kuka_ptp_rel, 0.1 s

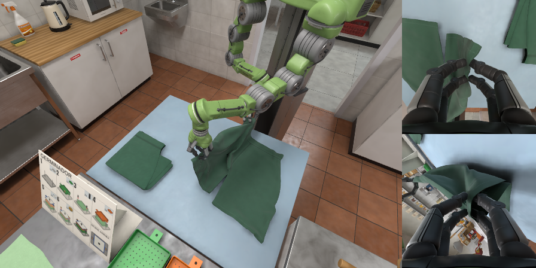R joints -82 -34 17 121 120 74 59, 269 133 959, 64 54 -55, -70 11 -71, 0, tips 19 -8 148, 18 6 148, -18 6 148, -18 -9 148. L joints 4 29 43 40 122 145 -122, 631 231 1025, 0 0 -100, 50 -87 0, 0, tips 19 5 146, 18 -11 145, -18 -8 145, -18 6 146. Torso joints 780. Base. Camera 881 665 1764, -32 -55 -77, -87 50 1

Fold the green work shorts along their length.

R: PTP_REL {A1 0.13, A2 0.04, A3 0.24, A4 -0.16, A5 1.16, A6 -1.71, A7 -3.36}
L: PTP_REL {A1 0.99, A2 -0.60, A3 1.90, A4 -0.78, A5 -0.97, A6 1.18, A7 -1.95}
L: GRIP(0.0)
